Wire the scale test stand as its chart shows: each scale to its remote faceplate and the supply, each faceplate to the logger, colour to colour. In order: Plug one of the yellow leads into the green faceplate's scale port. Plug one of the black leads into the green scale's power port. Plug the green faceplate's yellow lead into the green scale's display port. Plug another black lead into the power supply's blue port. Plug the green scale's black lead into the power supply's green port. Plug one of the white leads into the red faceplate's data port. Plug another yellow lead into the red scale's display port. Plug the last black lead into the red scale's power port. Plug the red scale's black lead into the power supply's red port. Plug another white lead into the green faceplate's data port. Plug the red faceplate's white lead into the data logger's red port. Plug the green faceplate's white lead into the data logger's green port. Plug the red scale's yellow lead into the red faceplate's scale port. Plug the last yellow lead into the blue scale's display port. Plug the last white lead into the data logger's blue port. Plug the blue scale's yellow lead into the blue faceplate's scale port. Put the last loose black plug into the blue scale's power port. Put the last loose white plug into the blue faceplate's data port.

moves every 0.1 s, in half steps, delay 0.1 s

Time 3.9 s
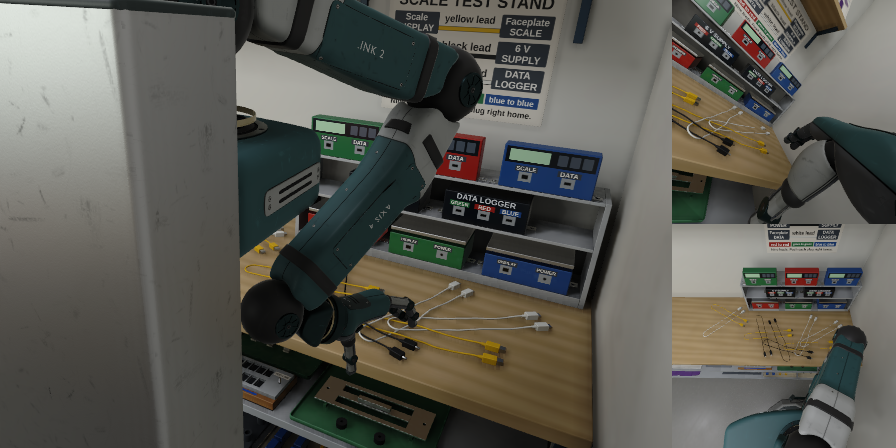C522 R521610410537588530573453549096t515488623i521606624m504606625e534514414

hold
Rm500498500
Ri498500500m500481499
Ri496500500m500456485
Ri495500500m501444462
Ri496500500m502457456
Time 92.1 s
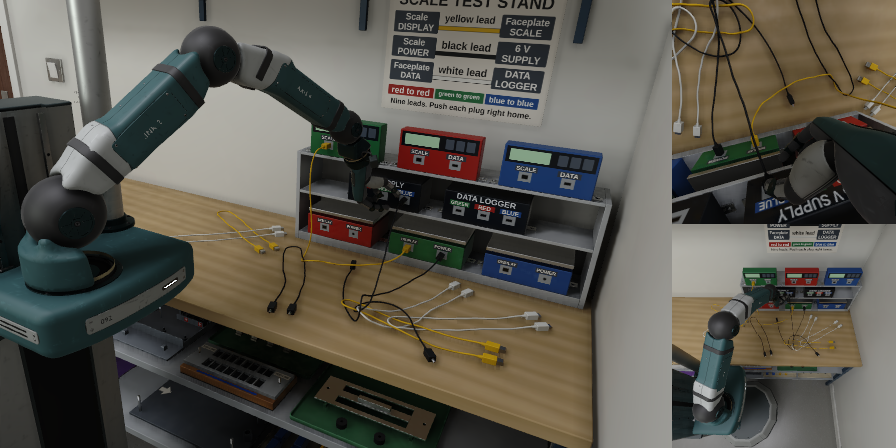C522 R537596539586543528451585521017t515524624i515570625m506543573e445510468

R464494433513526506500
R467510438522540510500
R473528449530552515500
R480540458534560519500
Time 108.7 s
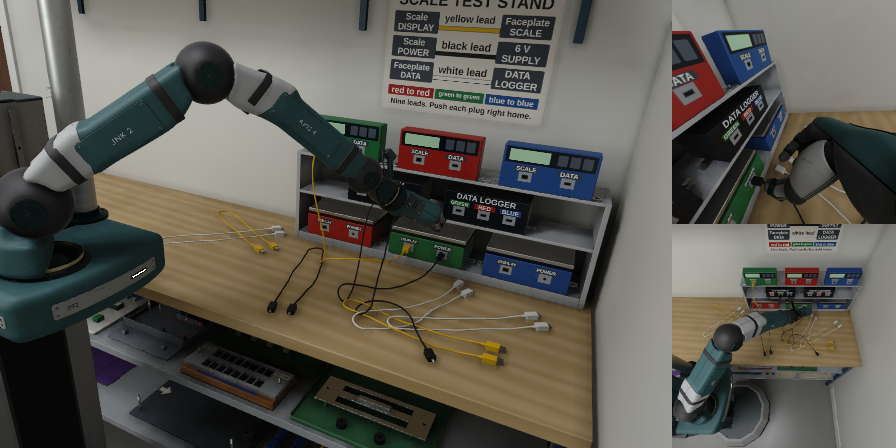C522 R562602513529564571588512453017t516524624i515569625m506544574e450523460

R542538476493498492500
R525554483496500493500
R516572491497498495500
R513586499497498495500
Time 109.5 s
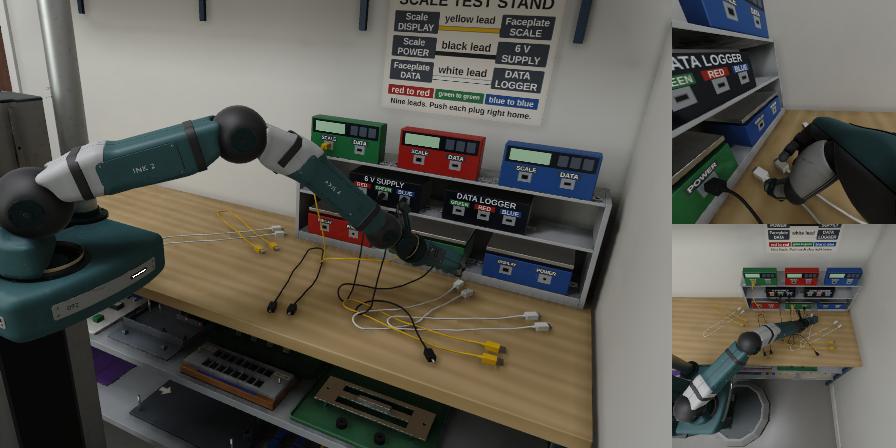C522 R573631511532567567590501456017t516524624i515569625m506544574e461550463

R511524515
R506510506
R501504502
hold
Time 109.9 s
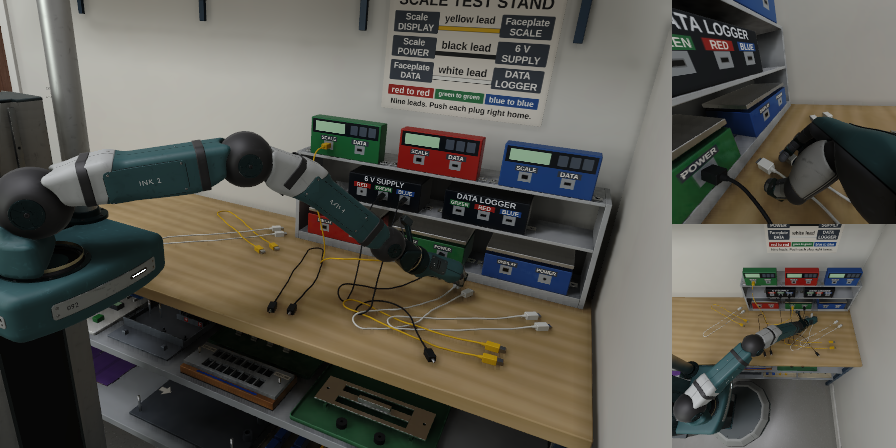C522 R575636514531567567591500458017t516524624i515569625m506544574e462555464

R500500500
hold
hold
hold
R507500505500500500500t500502500i500499500
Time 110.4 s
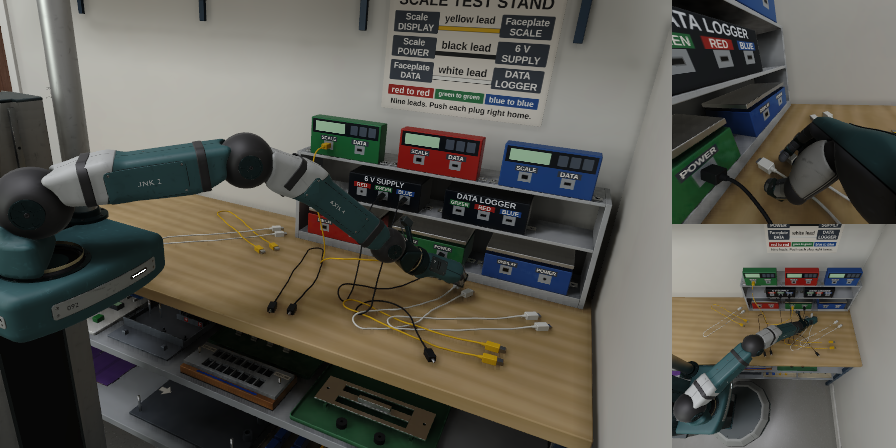C522 R575636514532567567591500458017t516524624i515569625m506544574e462555464

R517504509t500507499i501494499m500500498
R527512514t500502500i500499500m501500500
R531516517t500507499i500494499m500500498
R525520515500498500500t499497501i499502501m500500501
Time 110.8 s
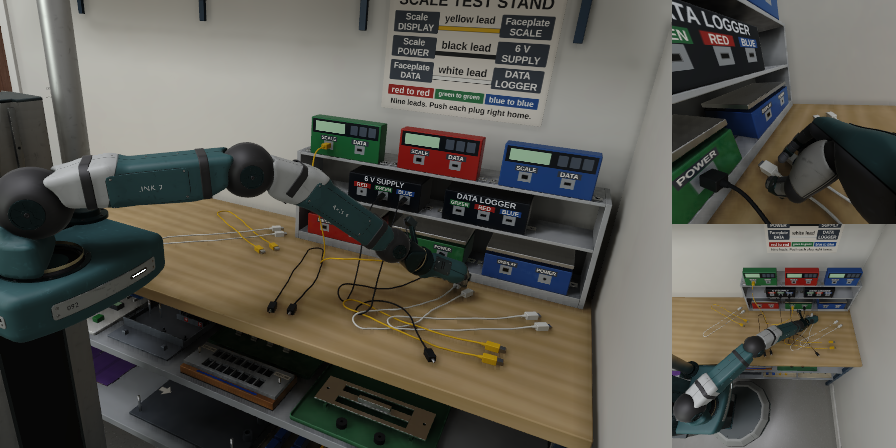C522 R580638516531567568591500458012t516528624i516566625m506544573e463566465

R514518513
R507514508
R502510503t500498500
hold
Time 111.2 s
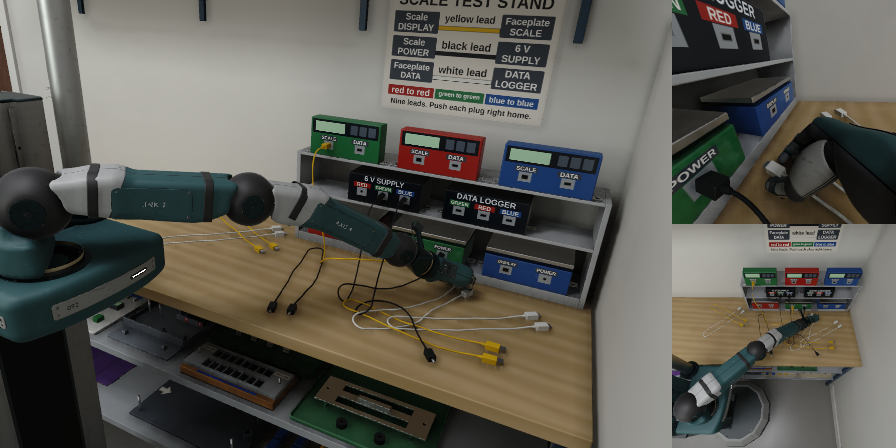C522 R583641519530567568591500459015t515526625i515568626m506543574e463575465

hold
hold
R500502500t499505500i500494500
hold
Rt499505500i500494500
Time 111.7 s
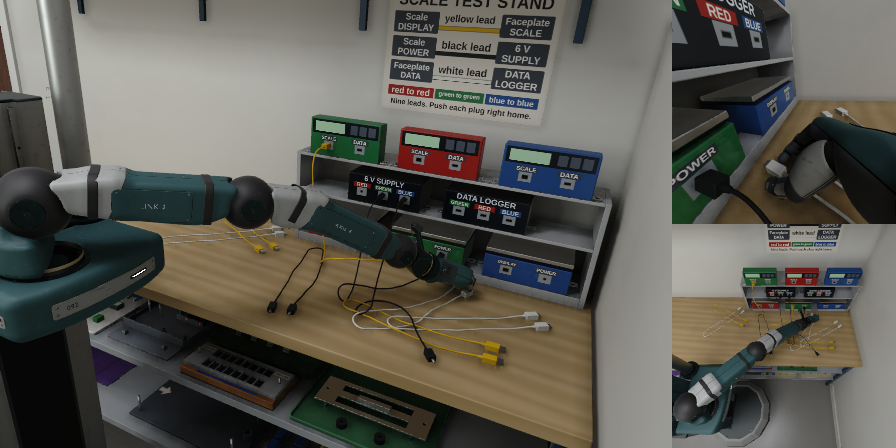C522 R583641519531567568591500459012t516528625i515566626m506543574e463576465

Rt499505500i500493500
Rt499505500i500493500
Rt499505500i501493500
Rt500504499i501494498
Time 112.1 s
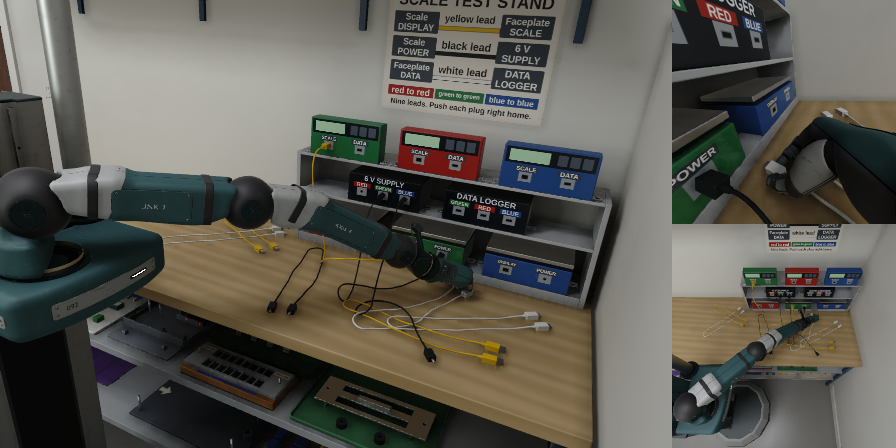C522 R583641519531567568591500459006t516532625i515561627m506544574e463576465

Rt500510497i502489496m500500498
Rt501515495i503485494m500500497
Rt501515494
Rt500517494i502484494m500500497
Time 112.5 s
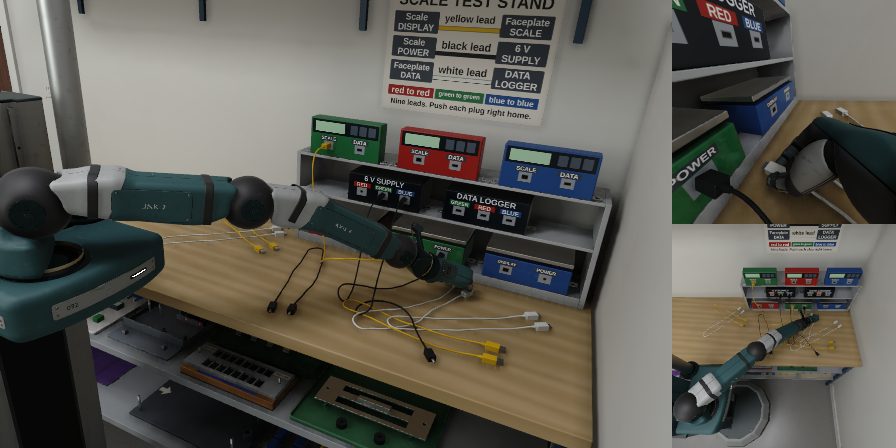C522 R583641519531567568591500459004t516532625i516559626m506544572e463576465

Rm500500497
Rt501516495m500500497
Rm500500497
hold
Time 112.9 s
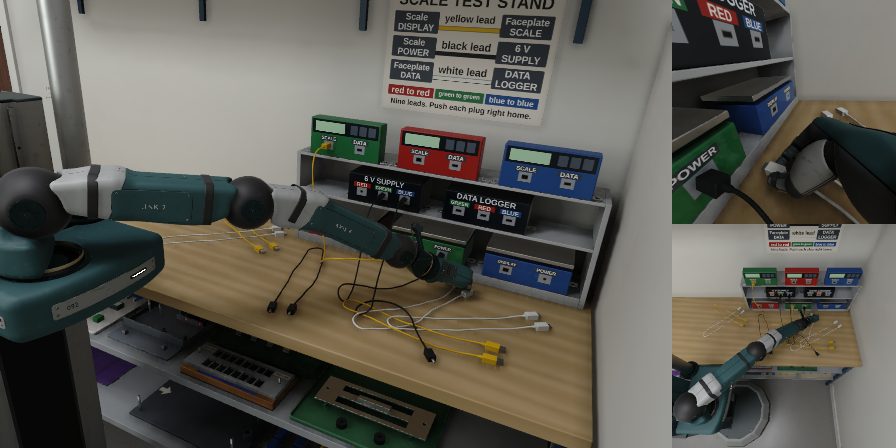C522 R583641519531567568591500459004t516533624i516559626m506544568e463576465

R496502498505502497500t501513497i502487496m500500497
R488504495517508490500t501511498i502489497m500500497
R481506495527510487500t500509498i501491497
R481508495529510486500t500507498m500501497
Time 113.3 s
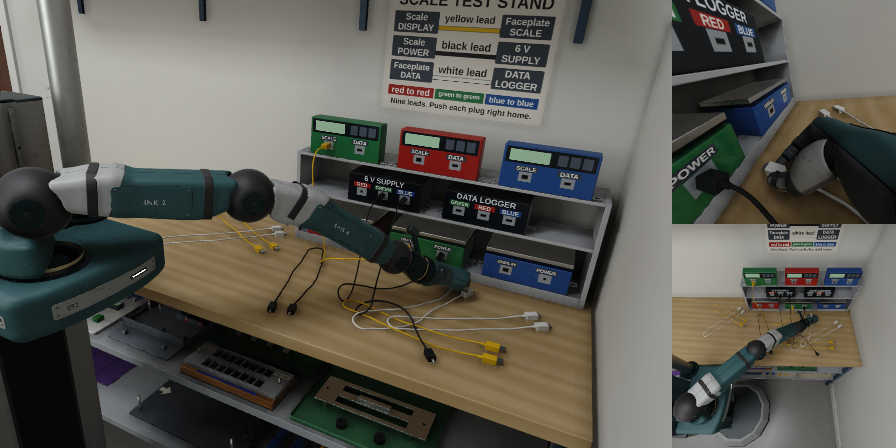C522 R581641519538557573589499455004t516533625i516559626m506544565e463570465

R485508497523508489500i501491497m500501499
Rt501507498i501492498
Rt501507498i501493498m500500501
Rt501506498i501494498m501499502
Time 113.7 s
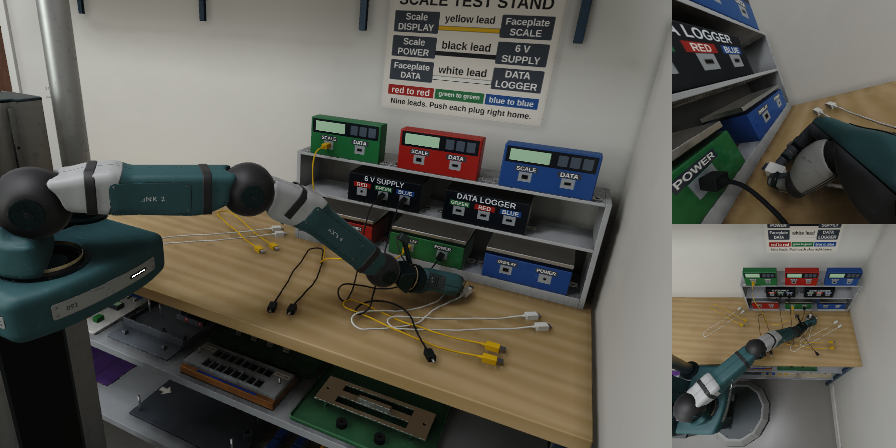C522 R579641518543547577588499452005t515532625i516559626m506545564e463569465

hold
Rm500500502
Rt501506499m500500502
hold
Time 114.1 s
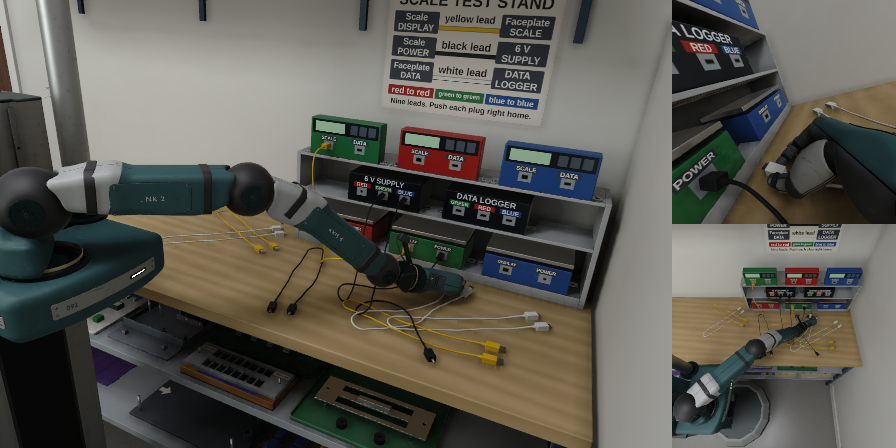C522 R579641518543547577588499452005t515532624i516559626m506544565e463569465

hold
hold
Rt502506499m500501502
hold
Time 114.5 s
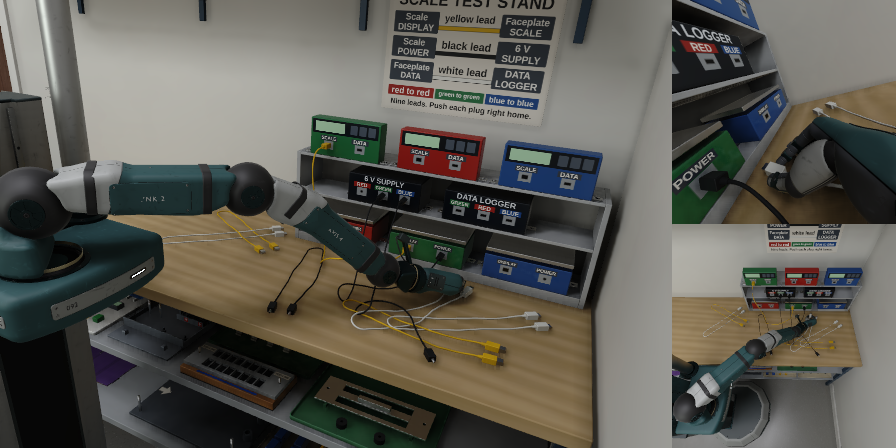C522 R579641518543547577588499452005t515532625i516559626m506543566e463569465

R498504504t502510497i501490497
R499496505t502515495i502486495m500501500
R500472504m500501498
R500448500501500502500t501509497i502490497m500500497
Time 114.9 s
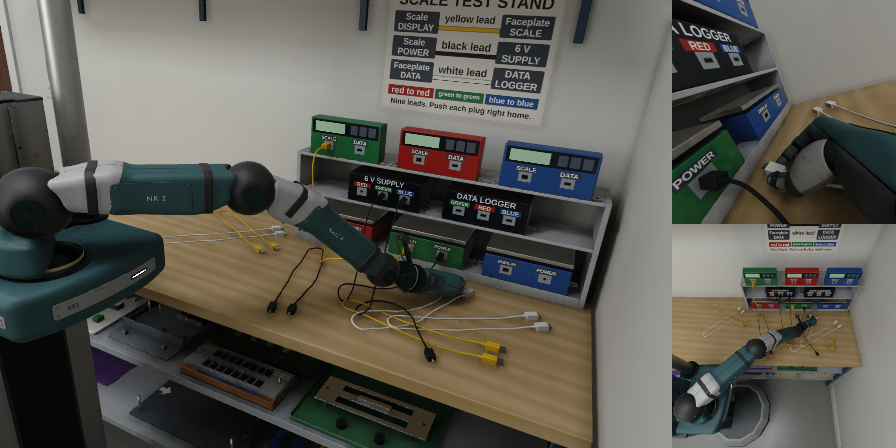C522 R579639518543547577587499452004t516533624i516559626m506545567e463567465

R499434494498500504500t500507498i501491497
R498428489495500503500i501491498
R499422487493500504500t501509498
R499420487492500507500t501508498
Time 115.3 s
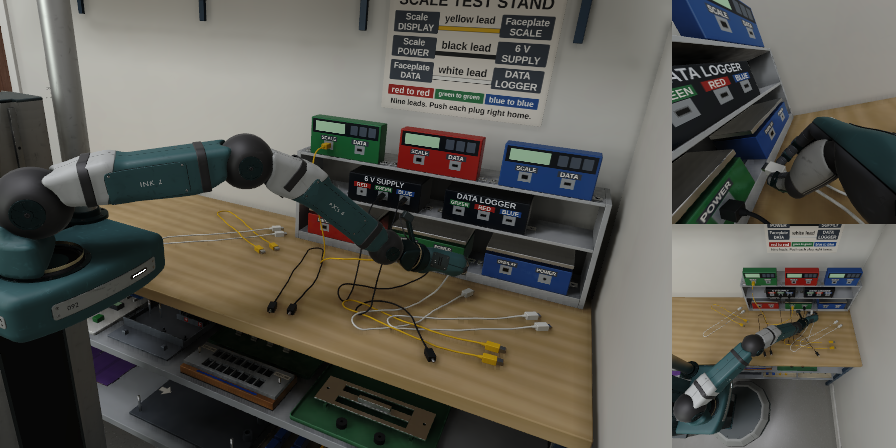C522 R579624516542550575587500451004t516533624i515560626m506544565e461552464

R496416489492498507500t502509498i502490497
R491410492493498504500t501508498i501491497
R484402496493498504500t501509497i502490496m500501499
R478394501493496504500t501509498i501491497
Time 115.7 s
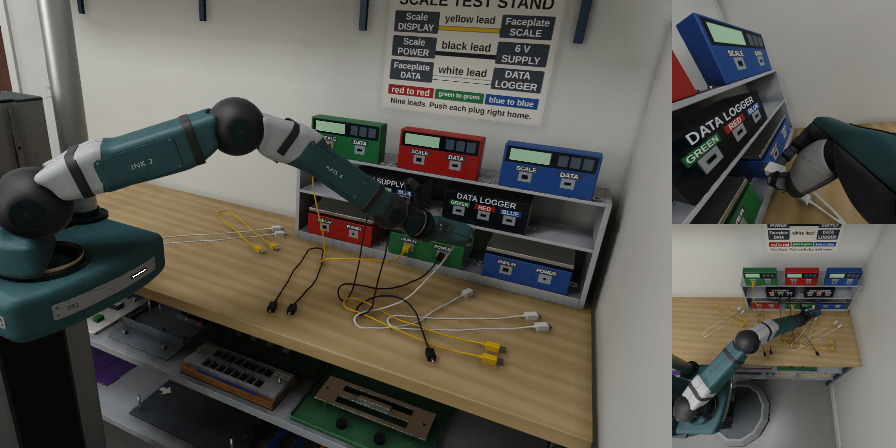C522 R577604514539556573588501452004t516533625i516559626m506544564e457536462

R473392506495496503500t501510497i502489497
R472392507496496505500t501512497i502488497
R472400512496496505500t501513496i502486495m500500499
R473410521493494504500t501515495i502485494
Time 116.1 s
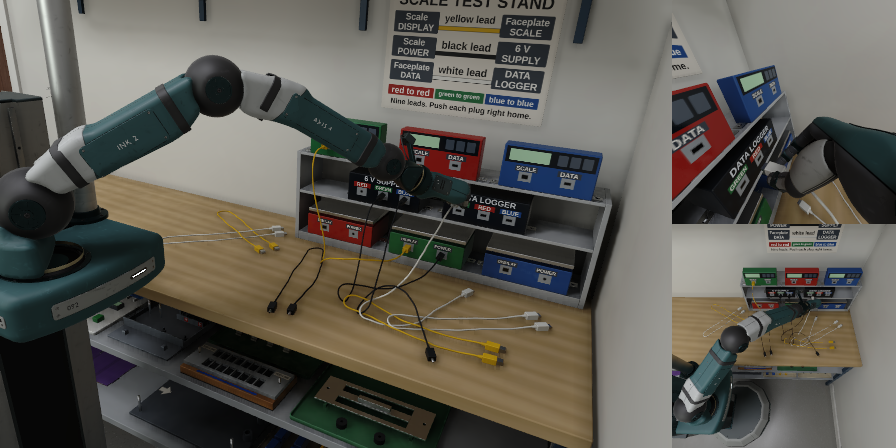C522 R571581515536559572589502455004t516533625i516559626m506545563e448521460

R478430529493492504500t501513496i502486495
R489452537495492503500t501511497i502488496
R500472539497494502500t501508498i501492498
R509490539499496503500i501491497
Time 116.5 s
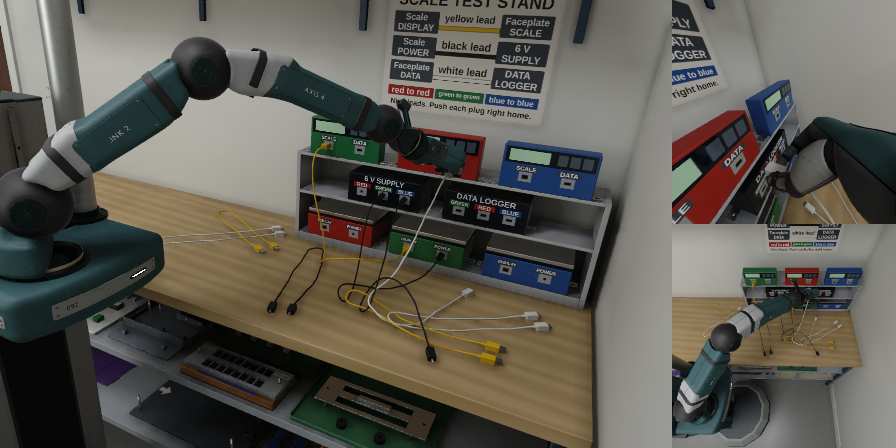C522 R568570522530563572591502460004t516533625i516559626m506545563e446518461

R512496532500496500500m500500501
R510498522
R506498510t501508498i501492498
hold
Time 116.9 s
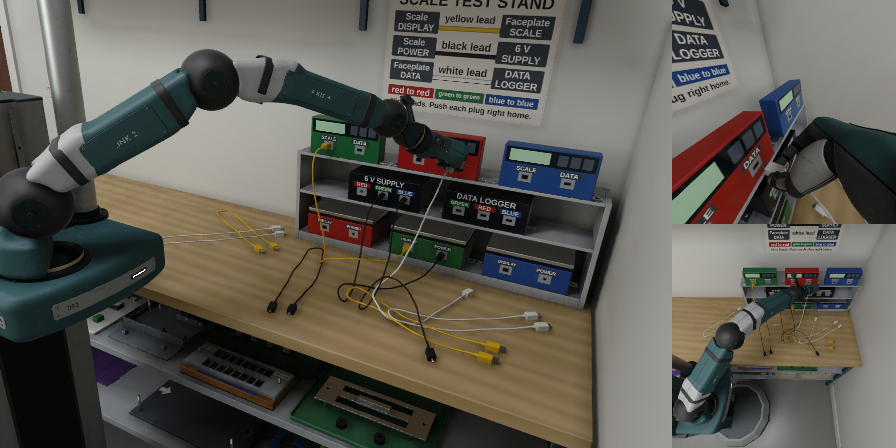C522 R570570527529563572592502461005t516533625i516559626m506545564e448522464

R501500502
Ri501491497
hold
hold
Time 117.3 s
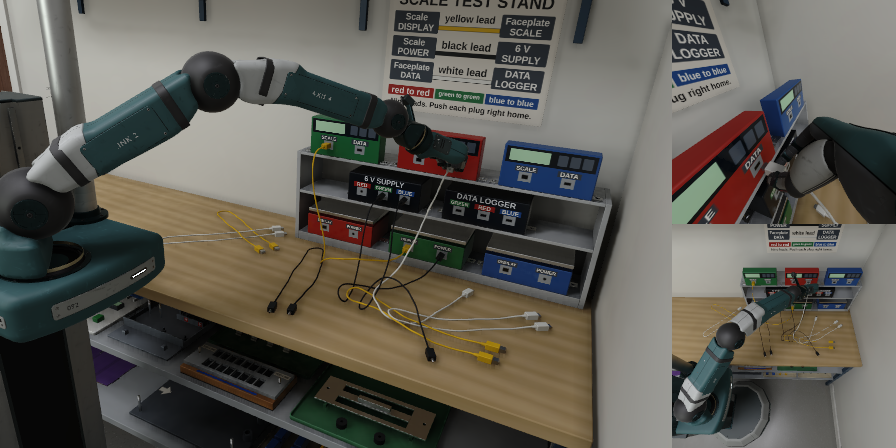C522 R570570528529563572592502461005t516533625i516559626m506545564e448523464

hold
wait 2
R504500507497498502500
R507502512493496504500
R504502511495496503500
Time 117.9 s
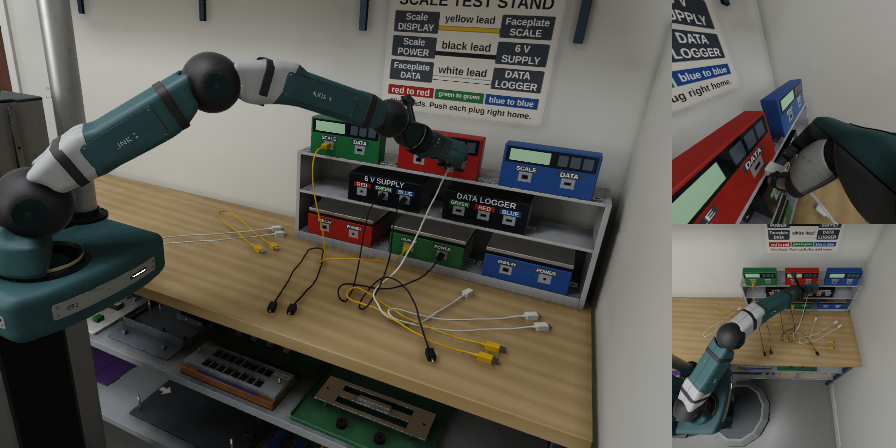C522 R571570528528564571593502462005t516533625i516559626m506545564e449525465

R502500508
R503498505
R503500505
R503500505
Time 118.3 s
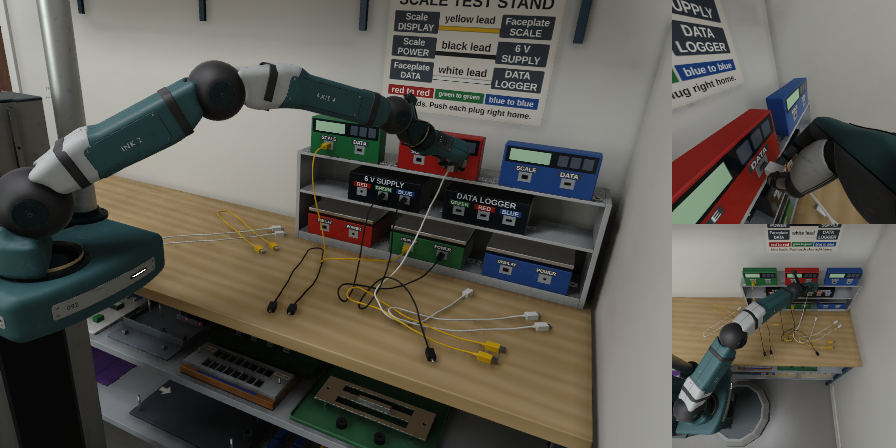C522 R572570530526566571593503463005t516533625i516559626m506545564e450527466

R503498505
hold
R502500503t502510497i502489497
Rt503512496i502488496
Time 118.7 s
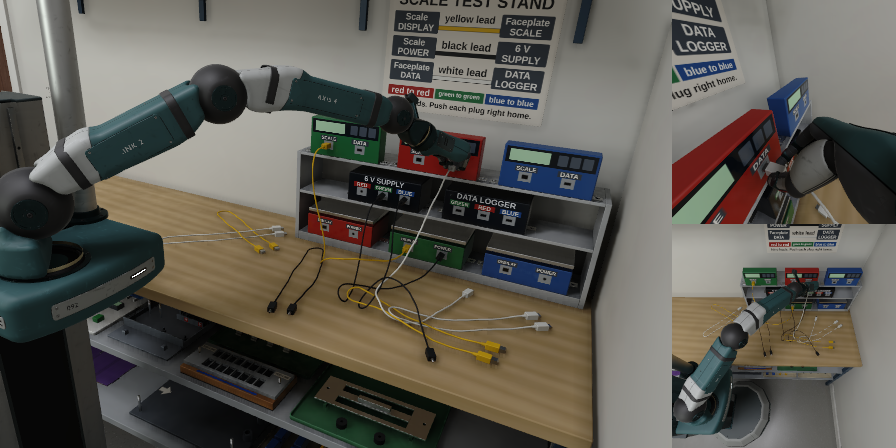C522 R572570531526566571593503464005t515533625i516559626m506545564e451528466

Rt503513496i502486495m500500499
Rt503514496i503485495
Rt503516495i503484494
Rt503519494i503481493
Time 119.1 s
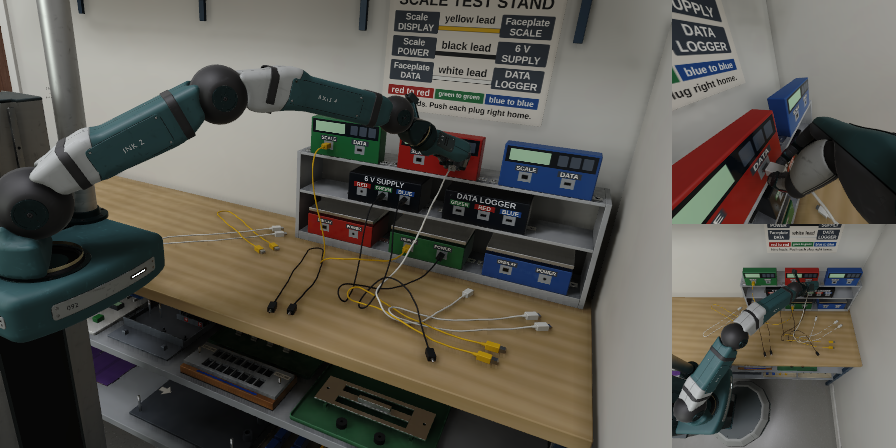C522 R572570531526566571593503464004t516533624i516559626m506545563e451528466

R500502504508504498500t504527489i505473487
R499504505518508494500t504529488i505471486
R499504505522510494500i506471486
R499504505522508494500
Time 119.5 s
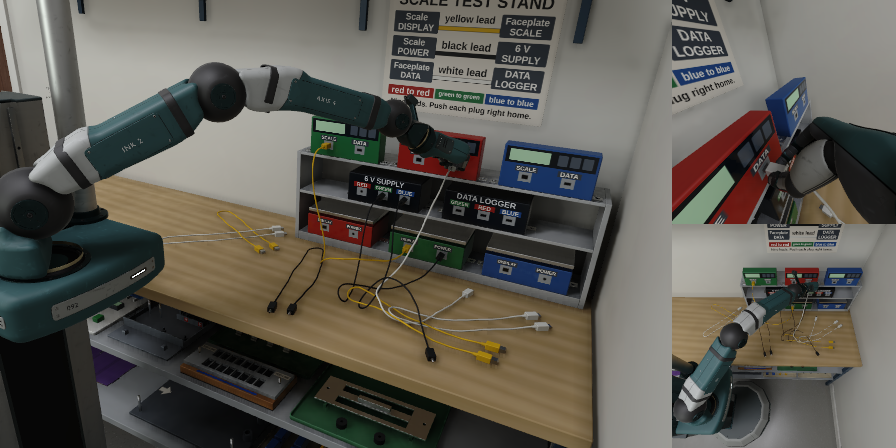C522 R572570531530559575592504460003t515534624i516559626m506545563e449526466

R499502505514506496500
hold
R502498508502500499500
R503498512
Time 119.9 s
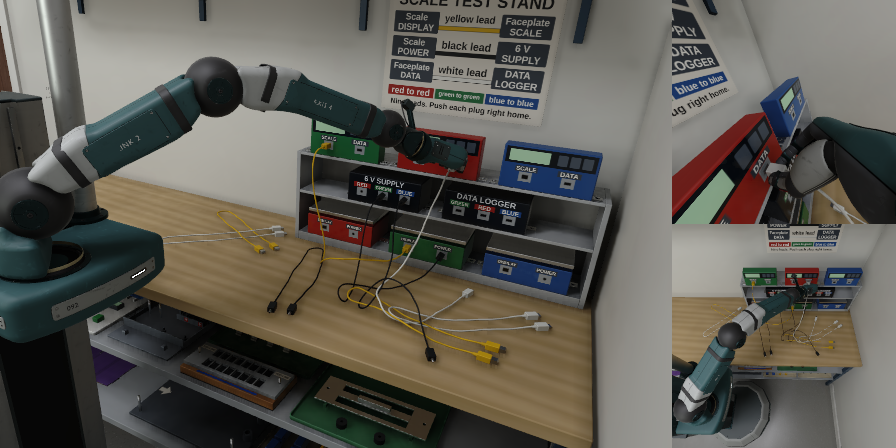C522 R572570531534552578590505457003t514534624i516559626m506545563e449525465

R502498515
R503500517500498500500t508528488
R504502519
R503502517
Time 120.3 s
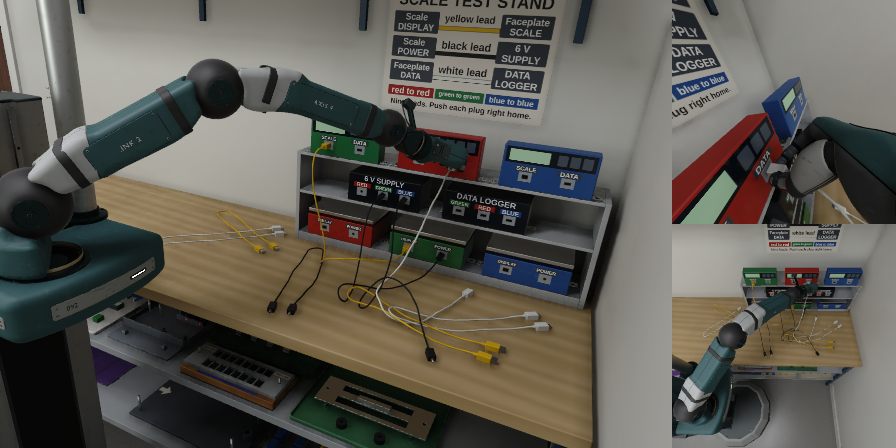C522 R573570532533552578591505458003t514534624i516559626m506545563e450526466

hold
hold
hold
R502500511t504514496i503485495
R501500506t500499500i500499500
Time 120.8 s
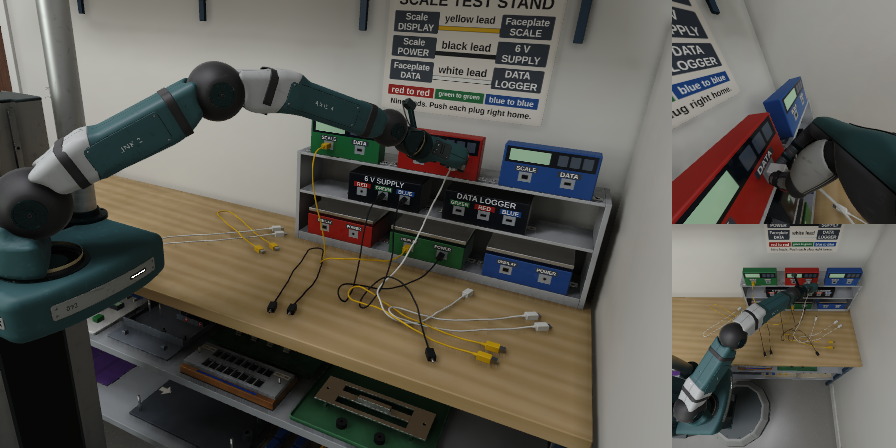C522 R573570533533552578591505458003t514534624i516559626m506545563e450526466

R503500505t500498500i500502500
Rt500496500i499503500
Rt501491500i500509499m500500502
R499500498t501498500i500501499m500501503
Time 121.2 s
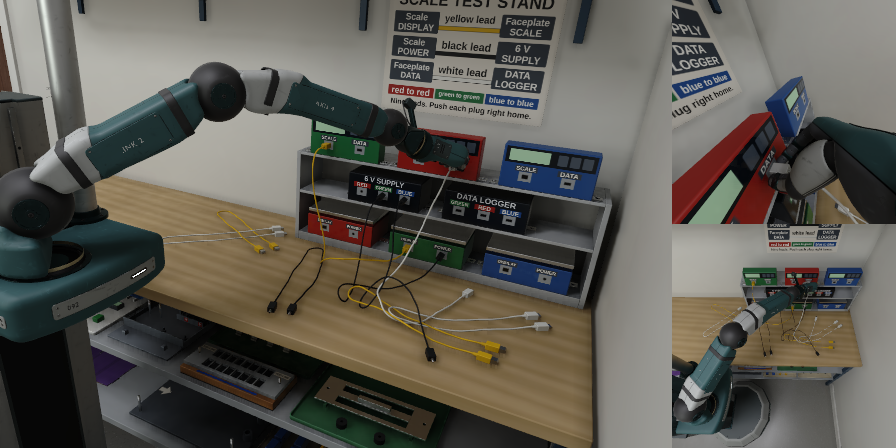C522 R573570534533552579591505458009t514530624i515564626m506545563e450527467

R496498489500502500500t501494500i500507499m500499506
R491494480i500504500m500499504
R482490469500502500500i500503500m500498507
R477488460499502498500
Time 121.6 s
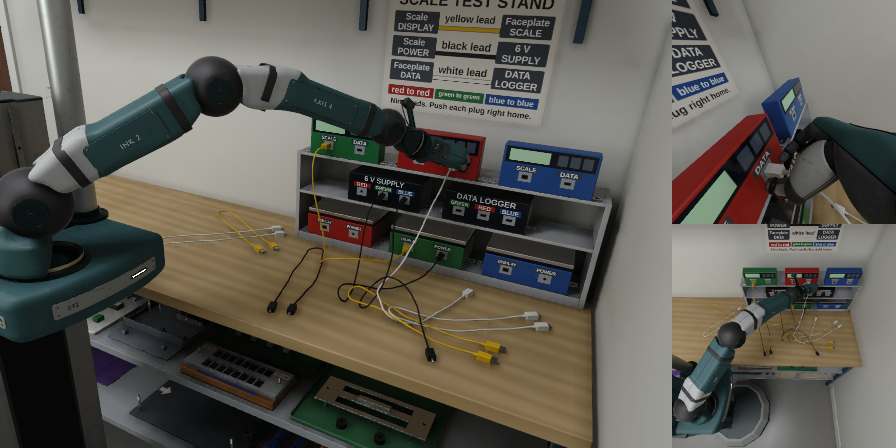C522 R571569530534552578590505457017t515525624i515570626m506544569e448522464

R469490455490500499500m500500505
R461494453479494500500m500500502
R449506448464486498500m500500502
R441524446449476495500
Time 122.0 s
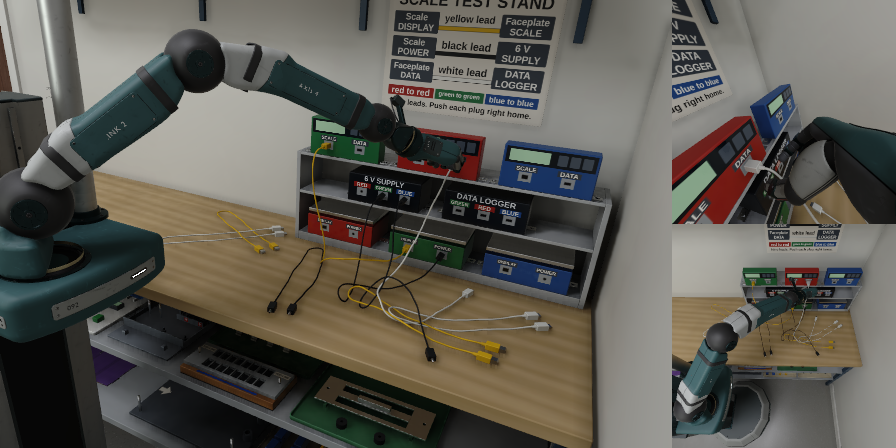C522 R563569519532563571592497461017t515524624i515569626m506543574e441512459

R439552459438466497500
R443578473436460498500
R443586478440460500500
R445578477449462500500
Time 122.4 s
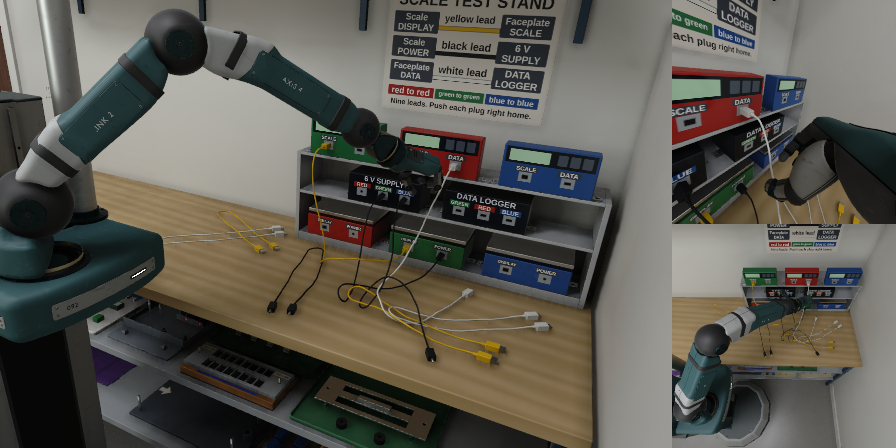C522 R549585510518589542598484492017t515524624i515569626m506543574e437507457

R457554478462472499500
R472532484477482500500
R486514492488492503500
hold
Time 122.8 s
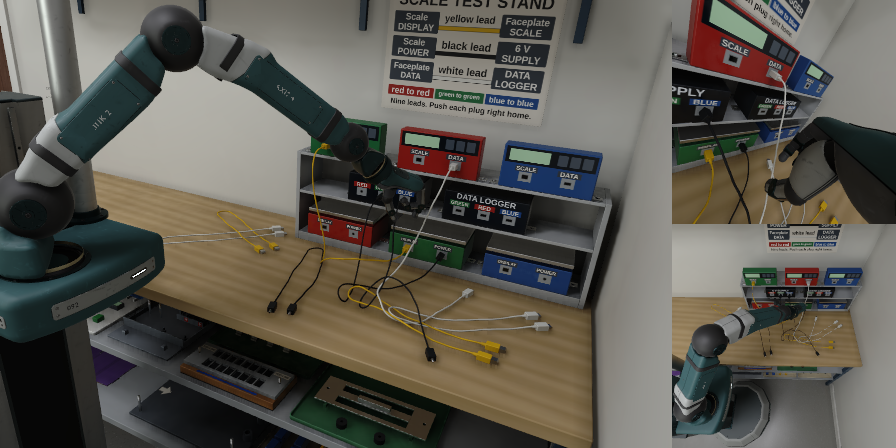C522 R542593506513596526598484511017t515524624i515569626m506543574e436506456

R498500501500500500500
hold
hold
hold
B494500500
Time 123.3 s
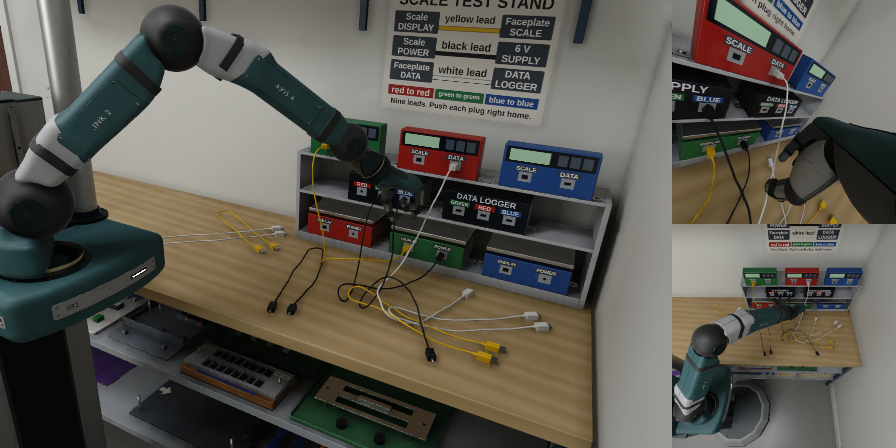C522 R542593506513596526598484511017t515524624i515569626m506543574e436506457

B484500500
B473500501
B464500501
B455500501
